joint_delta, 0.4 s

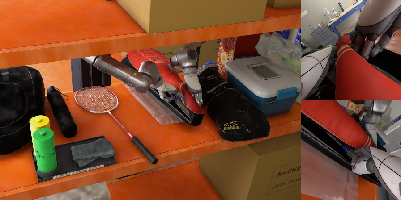R joints 90 60 -105 88 -51 30 127, 660 -143 60, 13 -6 -99, 30 95 -2, 37, tips 28 88 98, 27 138 121, 6 144 127, -14 137 122. L joints 78 36 -83 99 48 -57 72, 701 -31 45, -2 -8 -100, -93 37 -1, 88, tips 10 3 133, 21 -101 135, 6 -103 135, -11 -97 132. Torso joints 689. Base. Camera 1612 -1269 1064, -57 61 -55, 70 71 5

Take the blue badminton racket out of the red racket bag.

R507490497494498511498511t497490507i500500500m500504497r499503498 L508490496495510493494497t500498501i504499500m500502500r500501500 B500500500
